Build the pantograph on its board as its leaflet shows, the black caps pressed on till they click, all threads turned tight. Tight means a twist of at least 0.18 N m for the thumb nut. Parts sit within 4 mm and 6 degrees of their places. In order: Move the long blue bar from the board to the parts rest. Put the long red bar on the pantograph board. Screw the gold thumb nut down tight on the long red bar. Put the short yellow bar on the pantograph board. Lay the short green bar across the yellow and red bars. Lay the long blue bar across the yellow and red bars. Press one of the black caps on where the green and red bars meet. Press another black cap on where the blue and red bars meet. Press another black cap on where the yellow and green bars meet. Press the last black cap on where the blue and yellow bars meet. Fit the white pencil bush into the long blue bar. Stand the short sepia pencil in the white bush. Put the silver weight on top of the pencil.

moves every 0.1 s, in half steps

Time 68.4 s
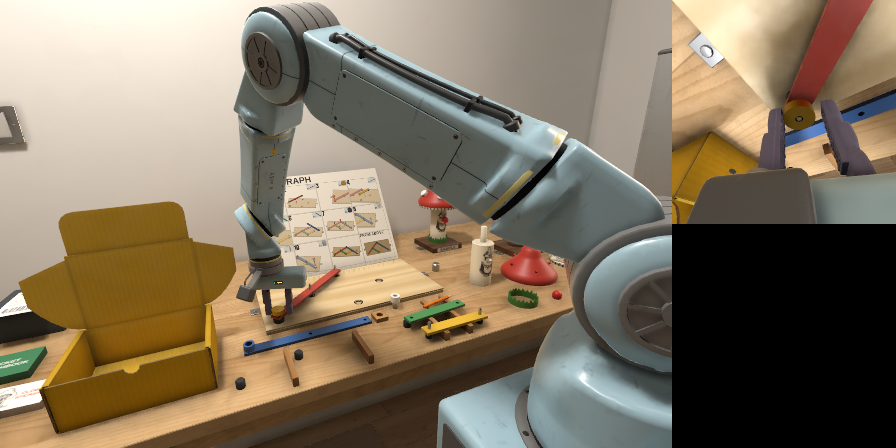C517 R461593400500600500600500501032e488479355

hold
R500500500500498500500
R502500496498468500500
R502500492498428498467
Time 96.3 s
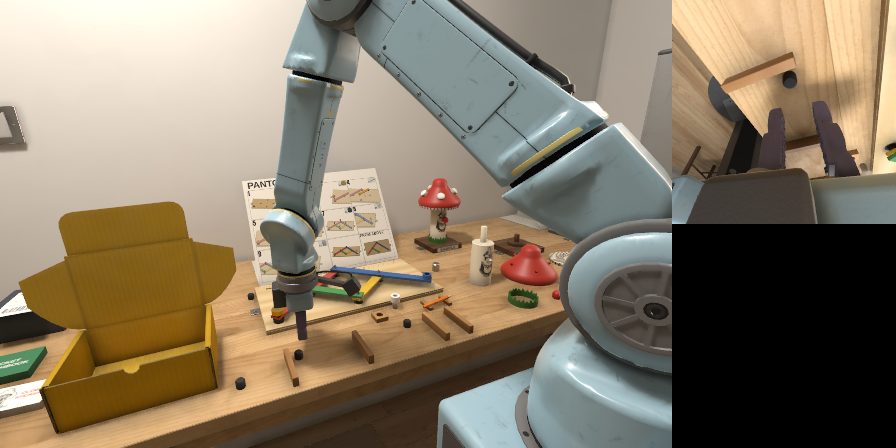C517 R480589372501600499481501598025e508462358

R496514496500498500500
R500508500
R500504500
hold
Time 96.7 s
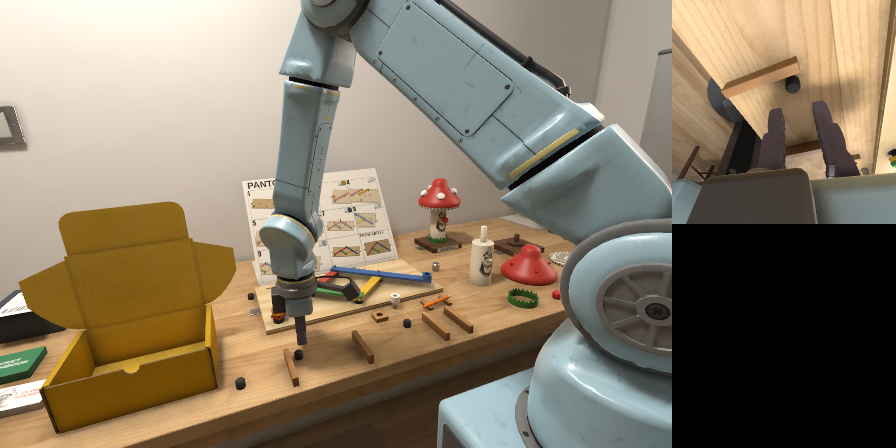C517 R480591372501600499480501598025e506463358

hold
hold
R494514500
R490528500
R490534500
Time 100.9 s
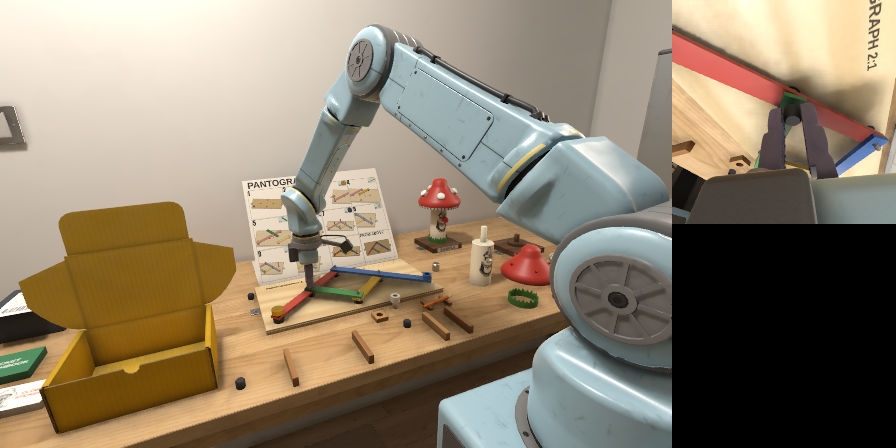C517 R479591424500600499480501598015e519480385

R500512500
R500510500
R500514500
R500518500
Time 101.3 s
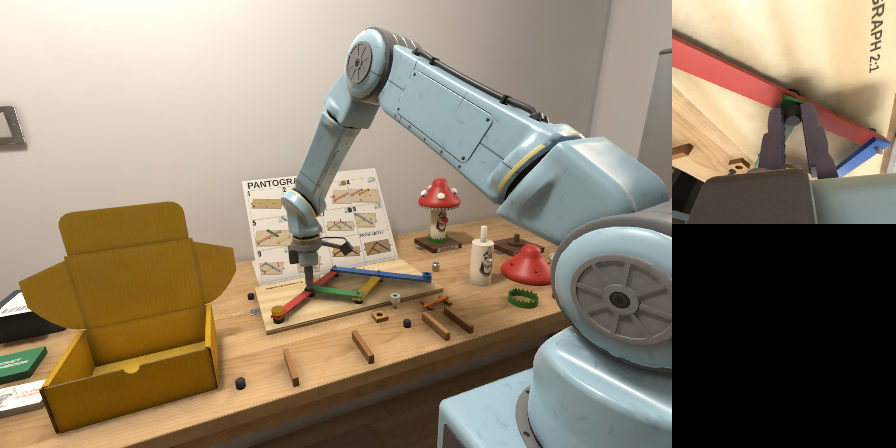C517 R479592424500600500480500598015e518481385

R500522500
R500524500
R502526500
R500502502500500500500
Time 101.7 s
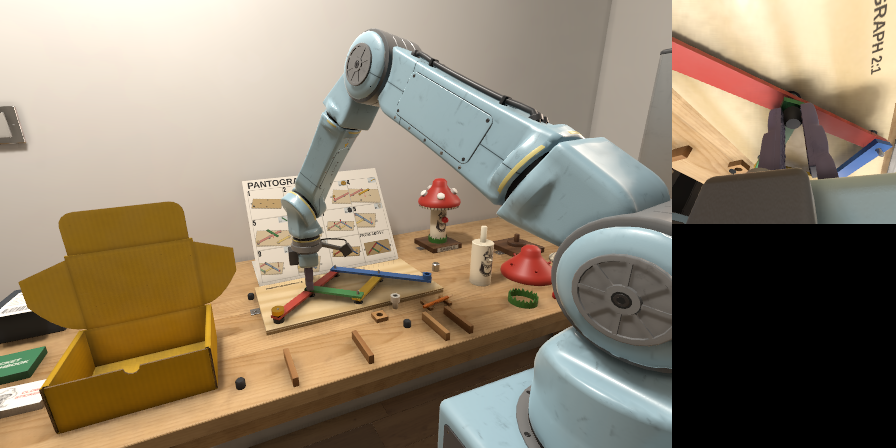C517 R479593424500600500480500598015e518481385

hold
hold
hold
hold
hold
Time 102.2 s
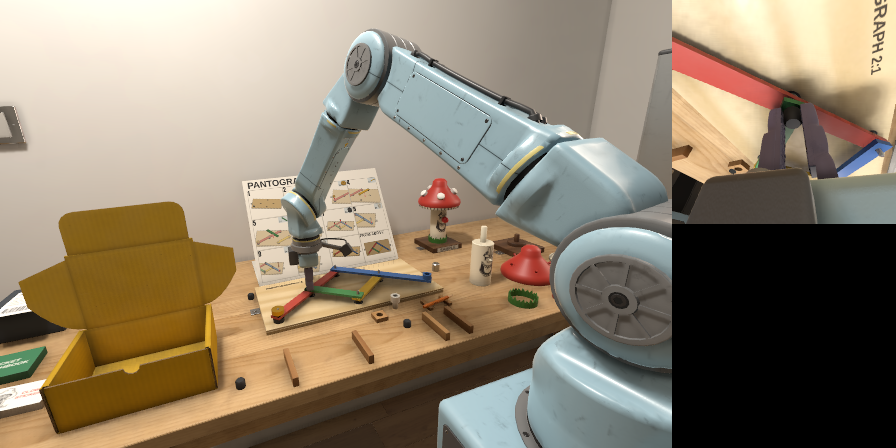C517 R479593424500600499480501598015e518481385

R500502500500500500510
R502502500500500500509
hold
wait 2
R500490500
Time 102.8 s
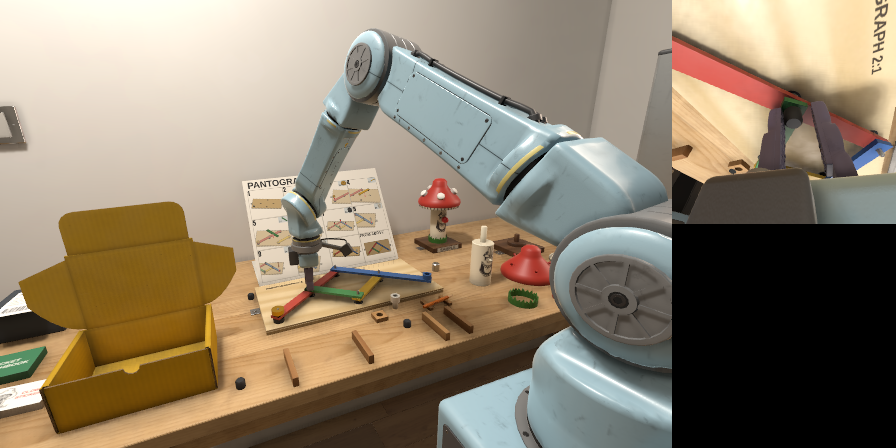C517 R479593424500600499480501598024e518481385

R498474500
R478452503500498500500
R450440508500494500500
R426460508500492500500
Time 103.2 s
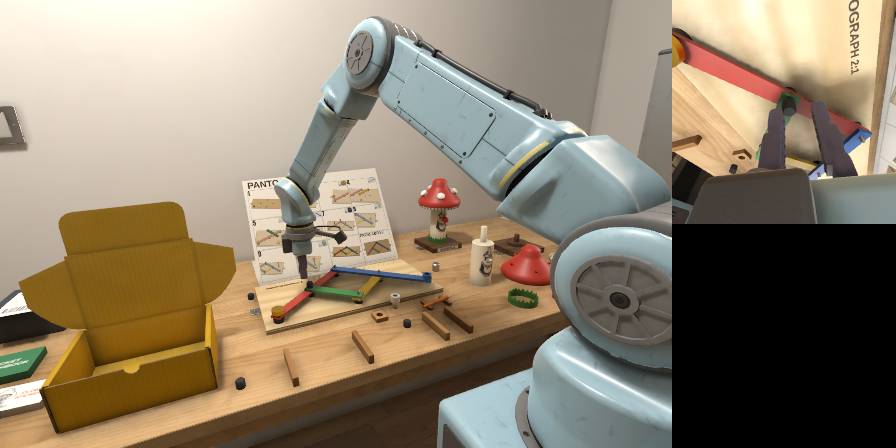C517 R474584425500600499478501598024e518478383

R407488510500490500500
R401516511500490498500
R403528511500490500500
R420528508500492500500
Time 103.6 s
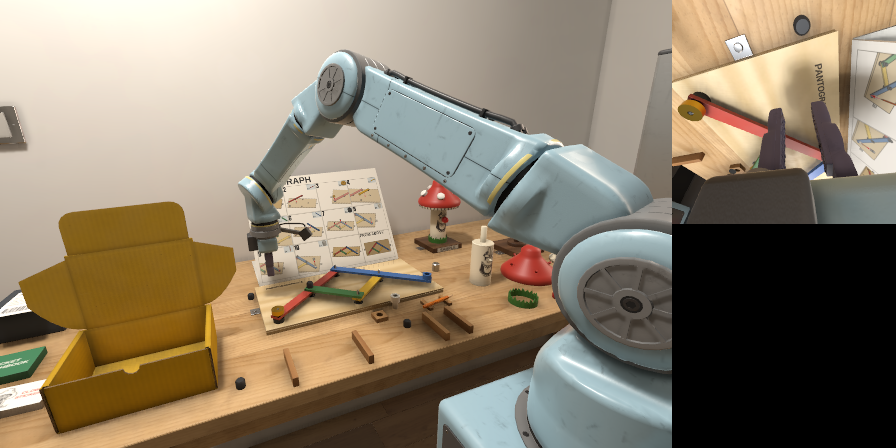C517 R454585428501600499471501596024e506490382

R442522505500494500500
R462520504
R480520503
R492516502
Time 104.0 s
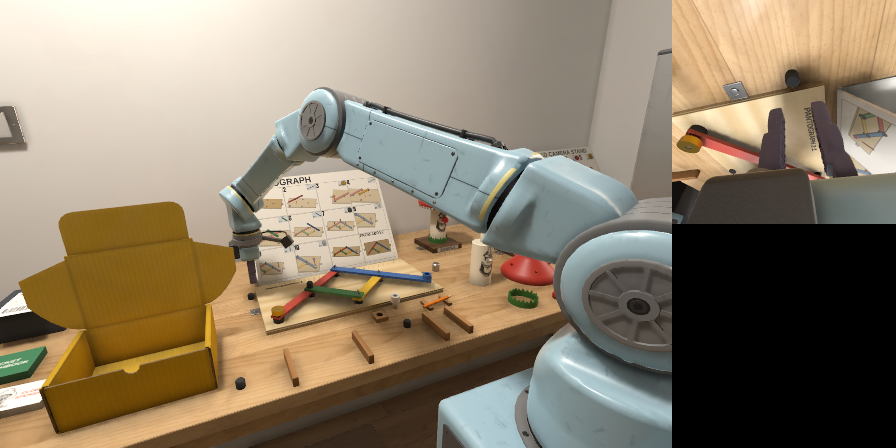C517 R444590429501600499468501595024e499500382

R498510500
R500506500
R500504500500498500500
hold
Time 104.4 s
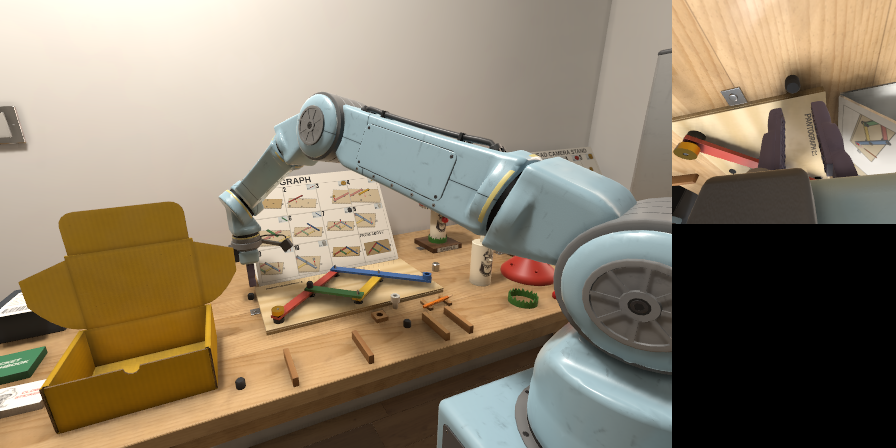C517 R444591429501600499468501595024e499502383

hold
R496514500
R490526498
R490534498
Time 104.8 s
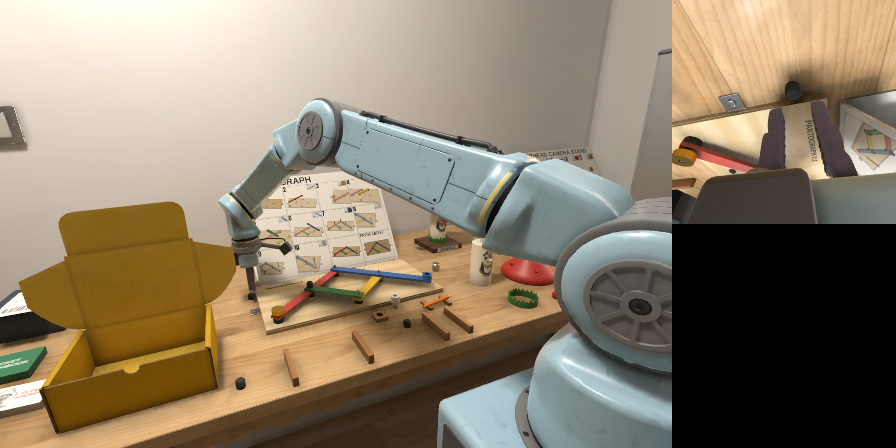C517 R443594429501600499467501595024e498504383

R492530500
R496524500
R498516500
R500510502
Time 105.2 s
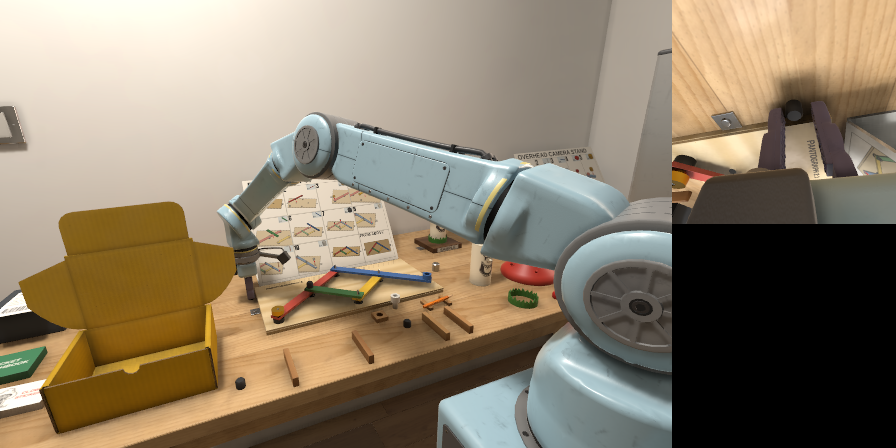C517 R442599429501600499467501595024e496509383

R500508502
hold
hold
R500500500500500500476
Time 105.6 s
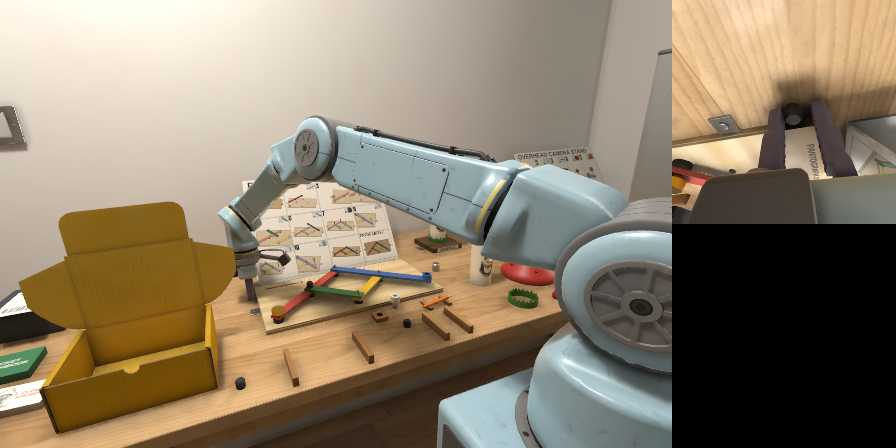C517 R442600429501600499467501595024e496510383

R500500500
hold
hold
hold
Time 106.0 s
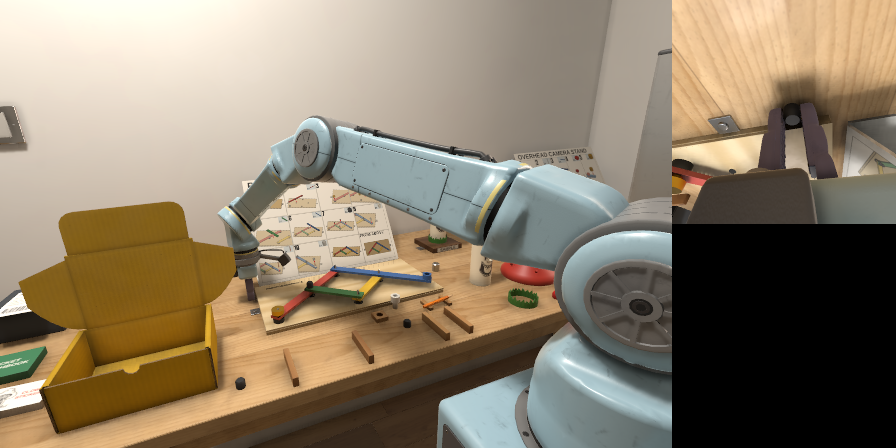C517 R442600429501600499467501595015e496510383

hold
R502496500
R504484502
R512470505
R543468518
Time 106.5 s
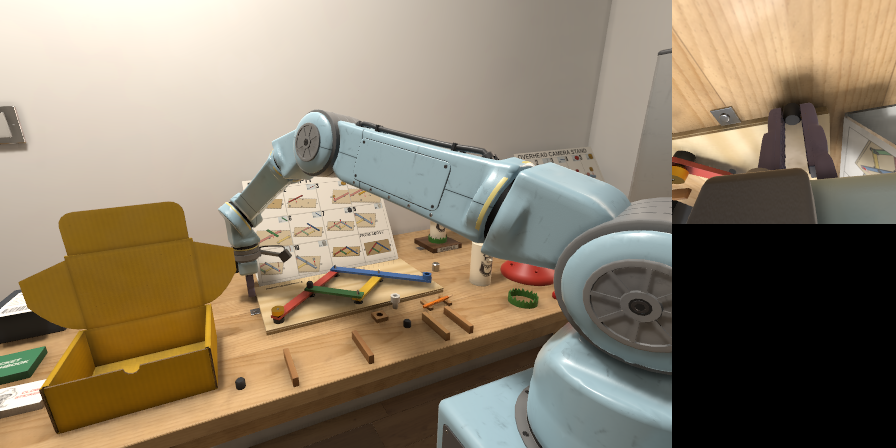C517 R443597429501600499467501595014e497506383

R575470532
R592476540
R596482541
R600484543500500500500
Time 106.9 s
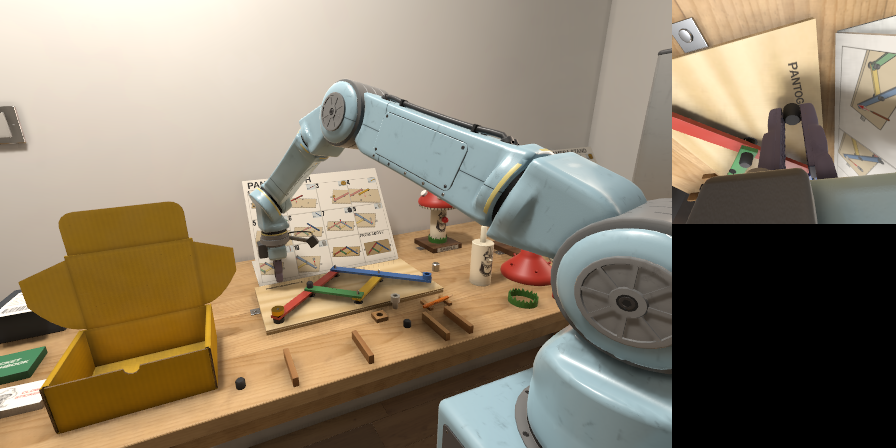C517 R462592437501600499467501595014e510496388

R598484543
R596484541
R594484541
R582486536
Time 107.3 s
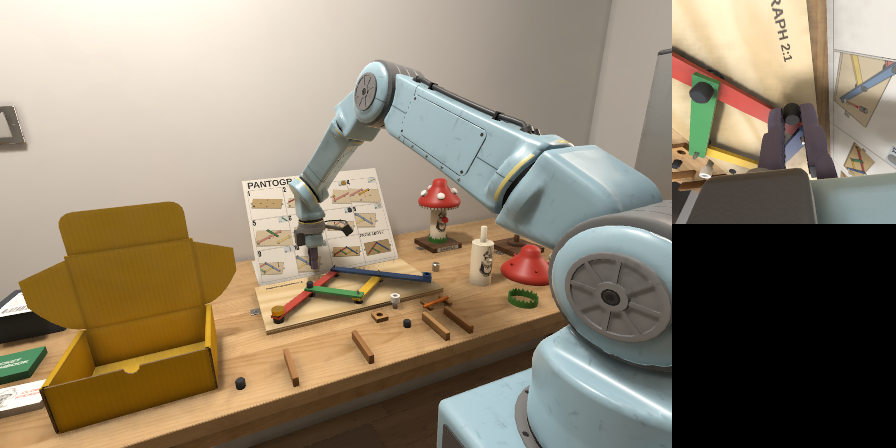C517 R483588446500600499467501595014e523489393

R563490527
R543496518e533494512
R527502511
R514508507
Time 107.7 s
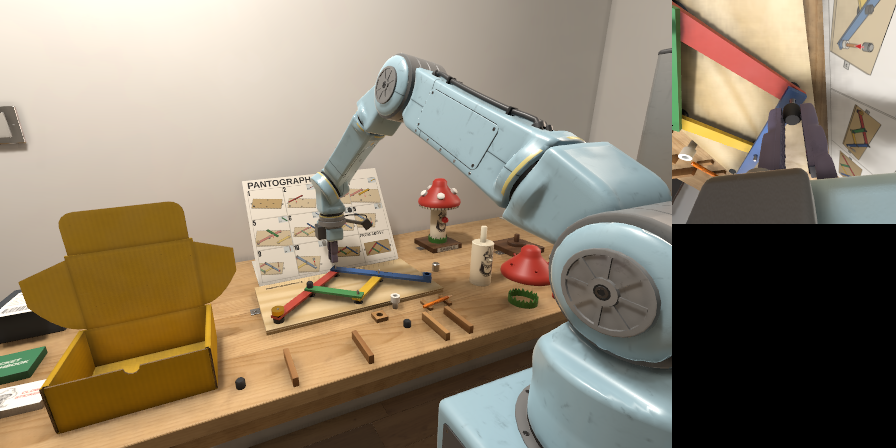C517 R494587450500600499467501595014e531488395

R504508502
R500506500
hold
R500500500
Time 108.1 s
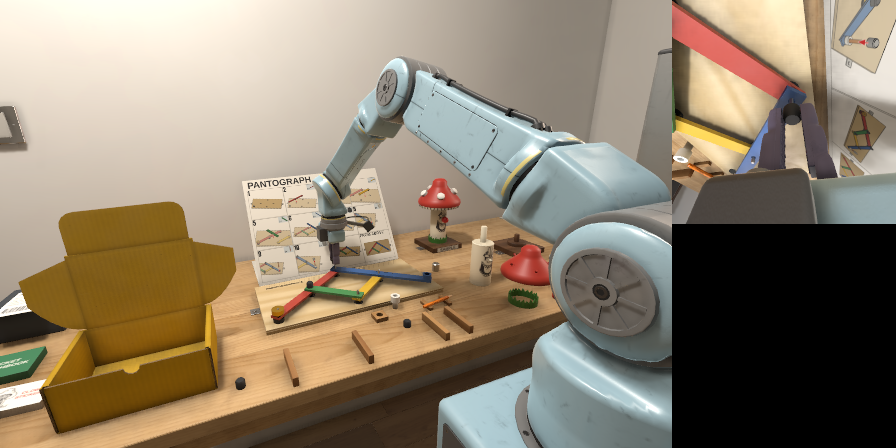C517 R495588450501600499467501595014e531489396

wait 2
R500504500
R500508500
R500510500
R500510500
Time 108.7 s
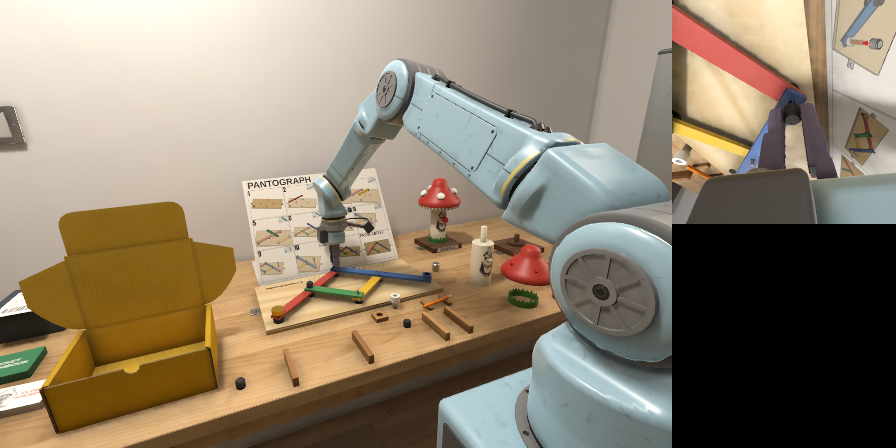C517 R495590450501600499467501595014e531489396

R500512500
R500512500
R500512500
R500512500
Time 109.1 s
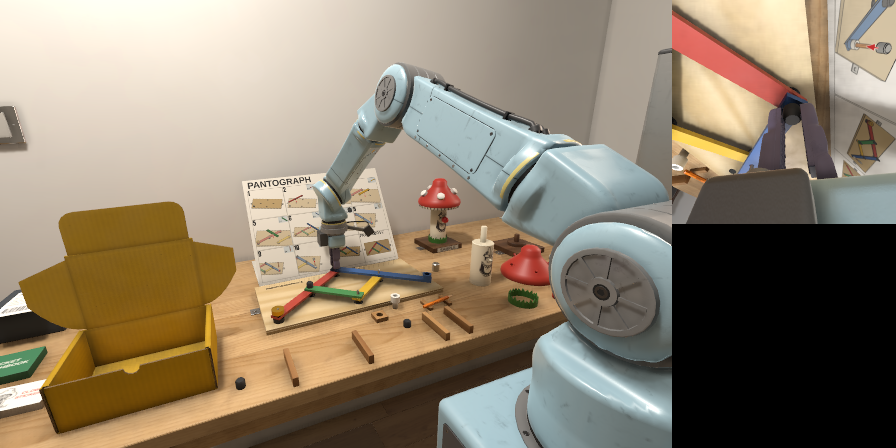C517 R495592450500600499467501595014e531491397

R500516500
R500520500
R500524500
R500526500
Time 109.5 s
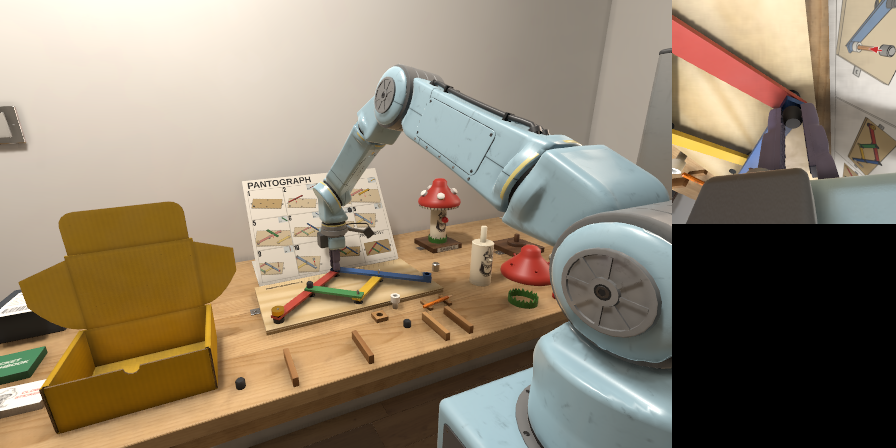C517 R495593450500600500467500595015e530492397

R500526500
R500502502
R500502500
R500502500
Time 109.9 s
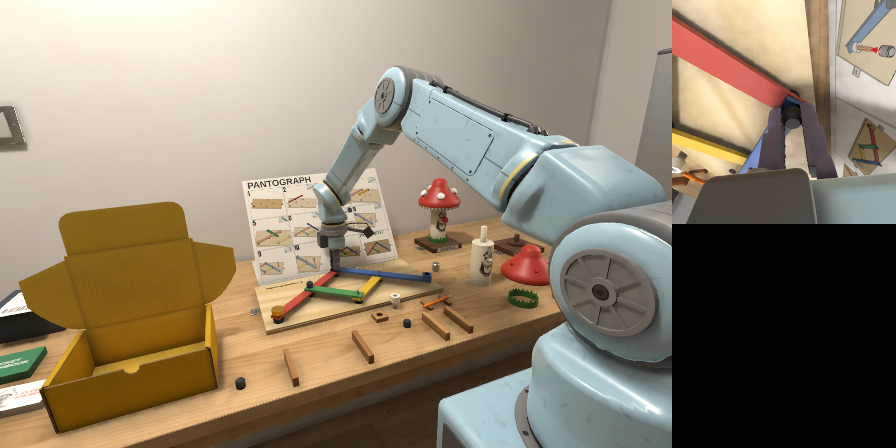C517 R495593450501600499467501595015e530492397

hold
hold
hold
R500502500500500500510
R500502500500500500508
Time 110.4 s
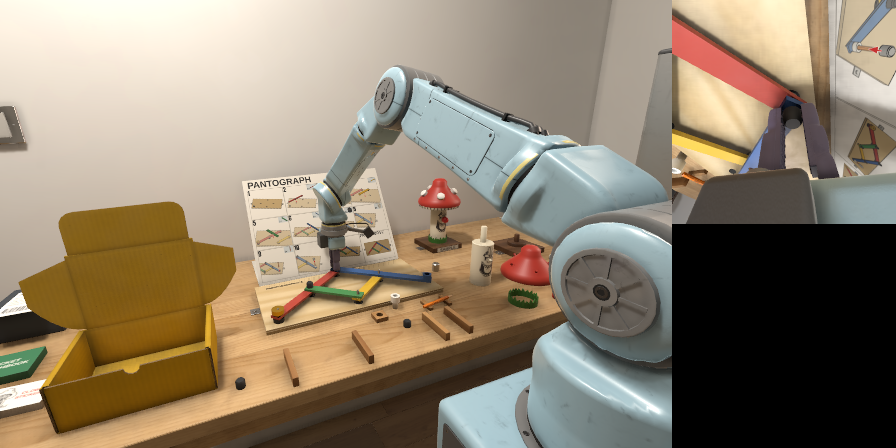C517 R495593450500600499467501595019e530492397

hold
hold
R500500500
R500492500
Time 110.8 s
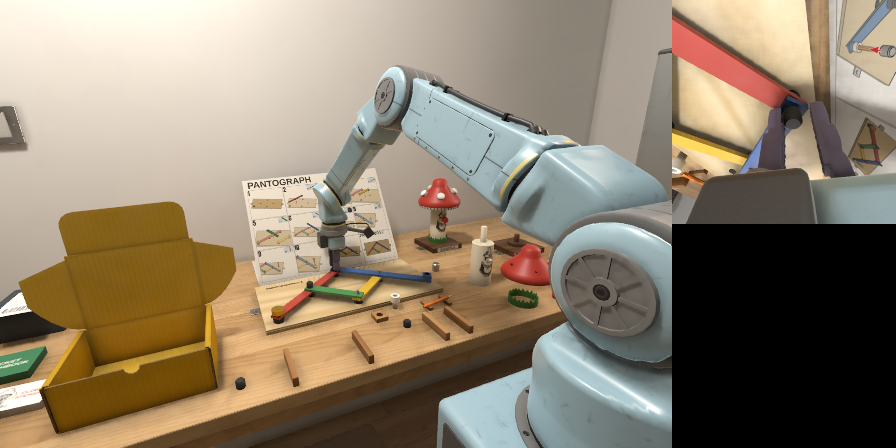C517 R495593450501600499467501595023e530492397

R500482500
R500476500
R500480500500498500477
R500490502
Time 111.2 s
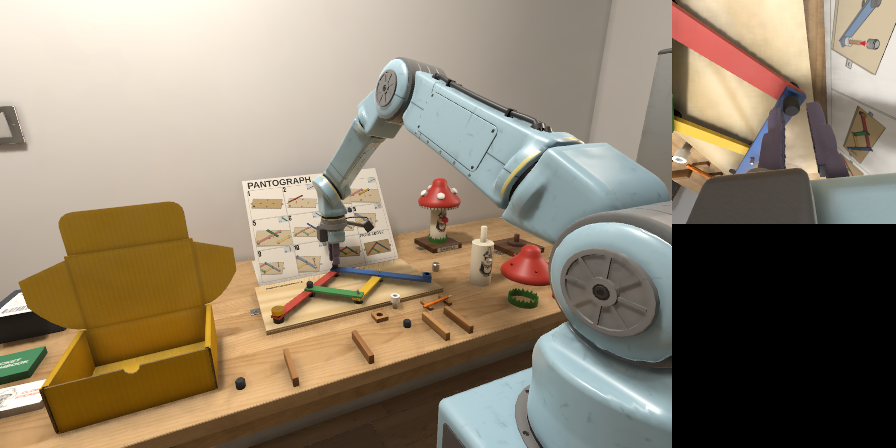C517 R495588450500600499467501594015e531489396

R498496506
R496500508
R496500508
R498500506
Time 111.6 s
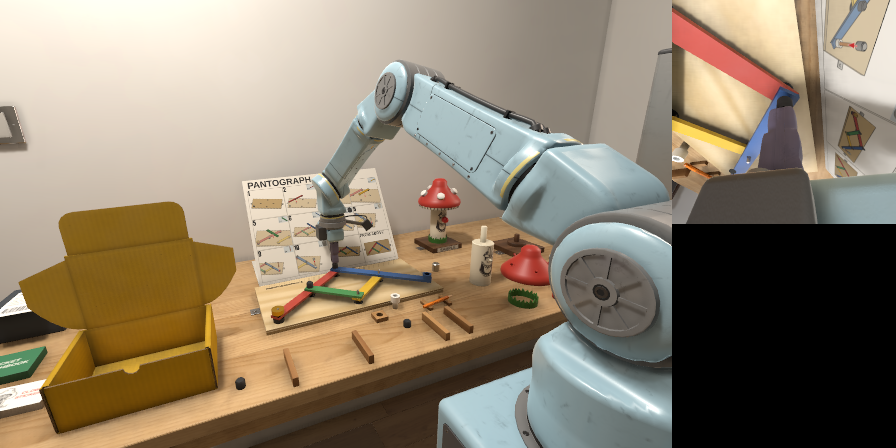C517 R494588452500600499467501594000e531490396

hold
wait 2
R500502500
R500508500
R500512500
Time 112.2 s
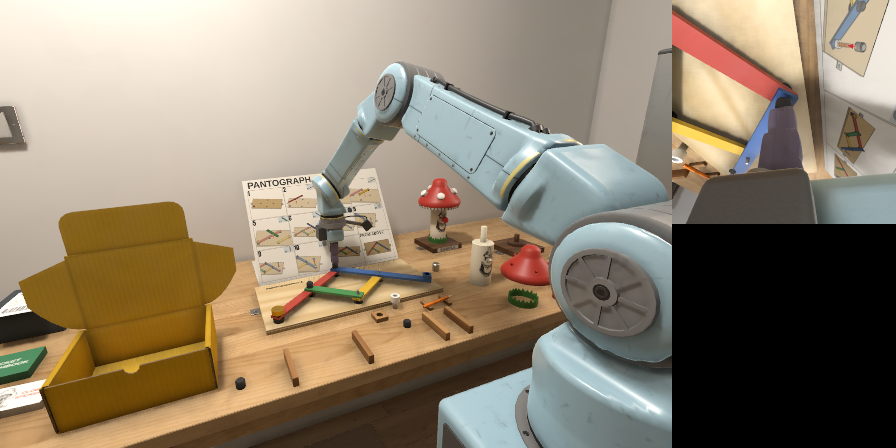C517 R494589452500600499467501594000e530491396

R500512500
R500514500
R500520500
R500524500
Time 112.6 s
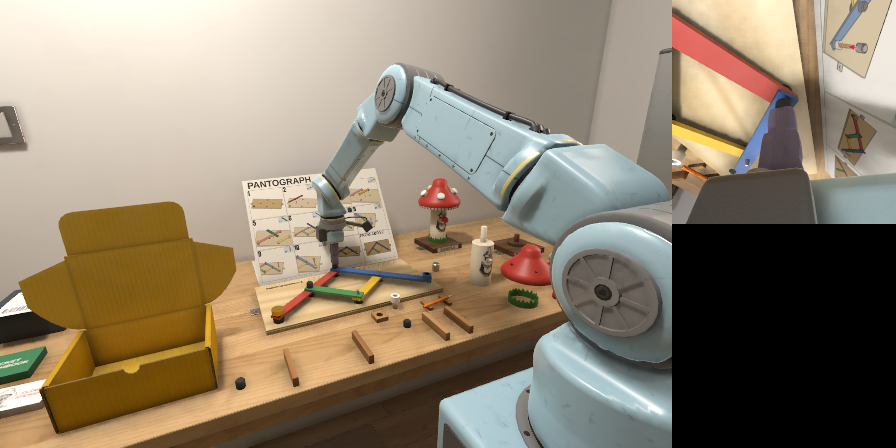C517 R494589452500600500467500594000e530491397

R502530500
R502532500
R500538500
R500542500
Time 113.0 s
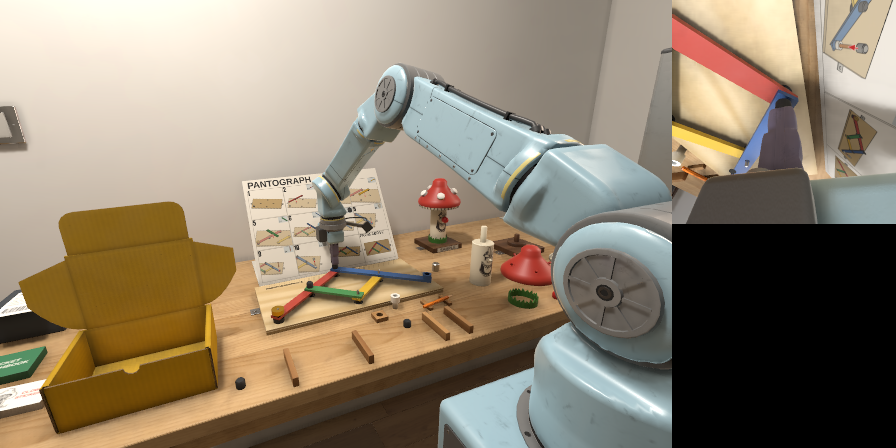C517 R494589452500600500467500594000e530491397

R498504502
R500504502
hold
hold
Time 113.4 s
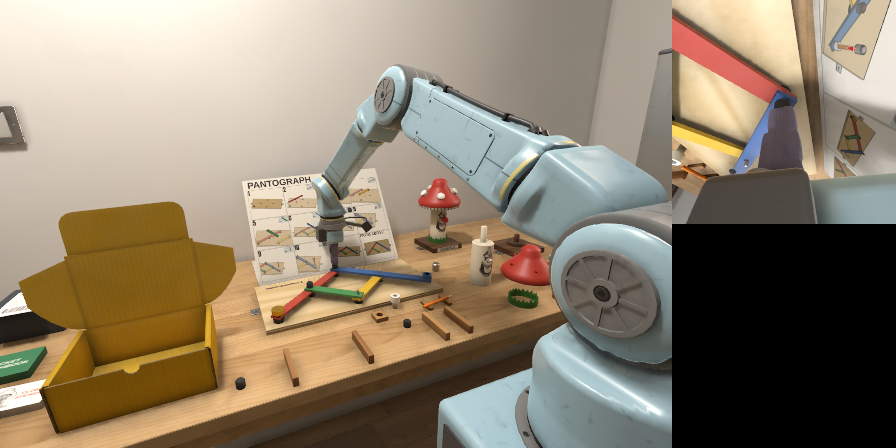C517 R494589452500600499467501594000e530491397

hold
hold
R509496488
R517490477
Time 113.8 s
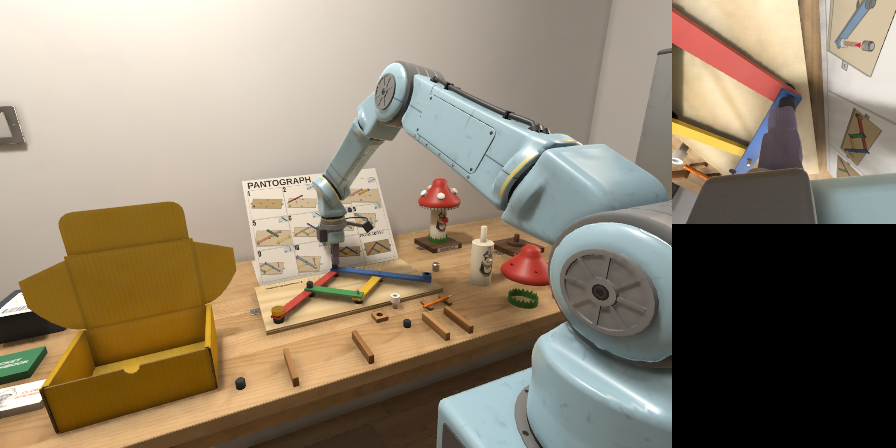C517 R495589451501600499467501594000e531490396

R534490454
R549496428500502500525
R560498413
R560500411
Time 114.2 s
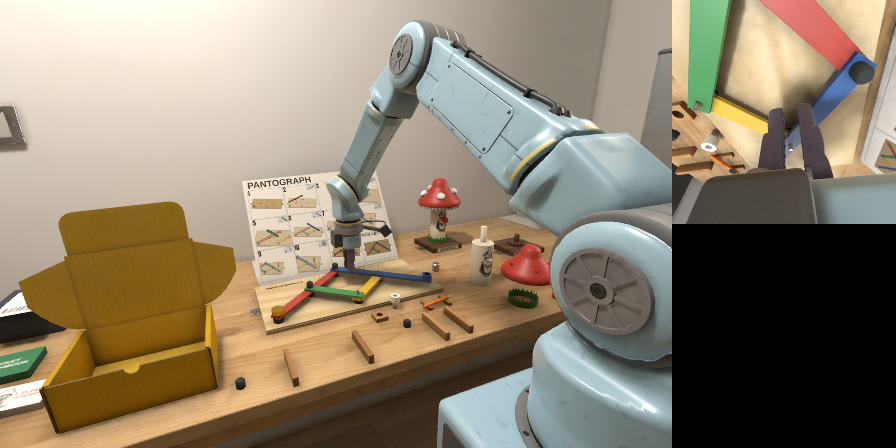C517 R506588435500600500467501594019e536478391

R564502411
R564502411
R562500411
R560500411
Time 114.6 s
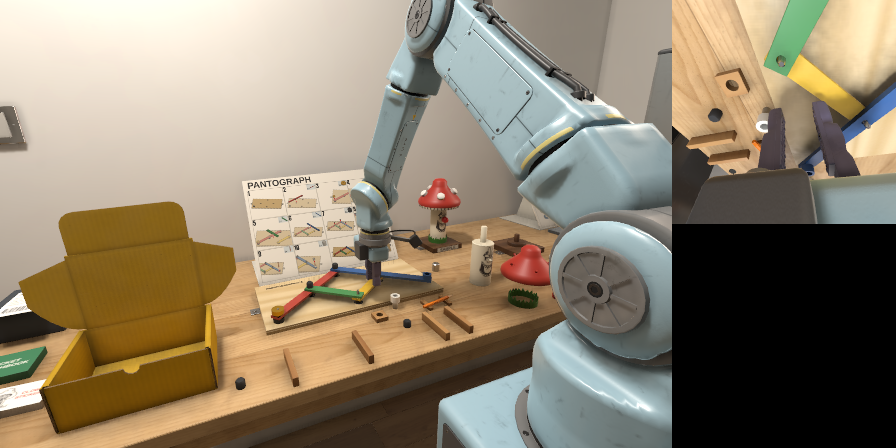C517 R519588415500600500467500595025e541466384

R562502411
R560502415
R552502426
R539502444
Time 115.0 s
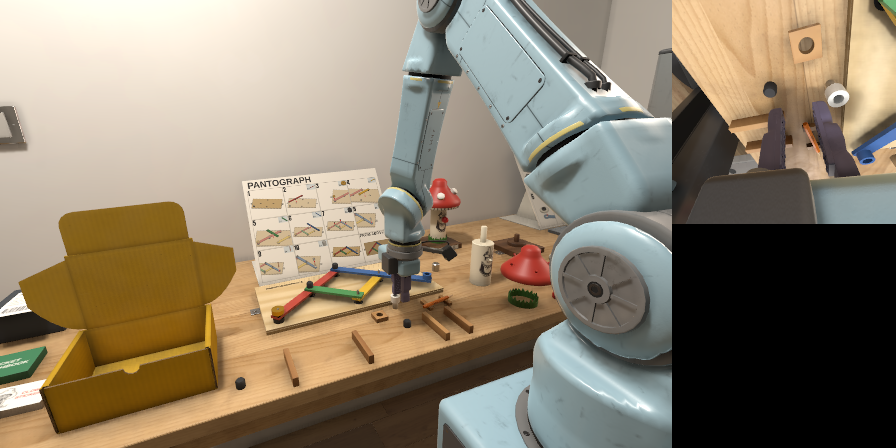C517 R531588397500600500468500595025e544459378

R526508463
R513514479
R506516490
R502512496
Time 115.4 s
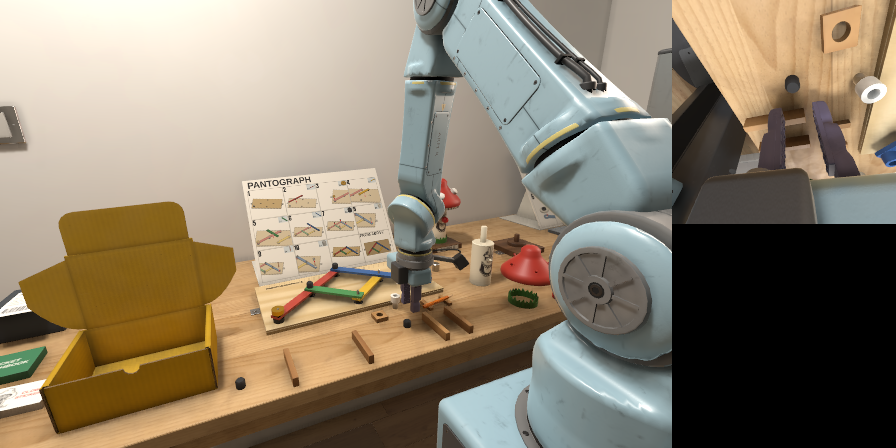C517 R534591393500600499468501595025e543459378

R500506500
hold
hold
R494514500
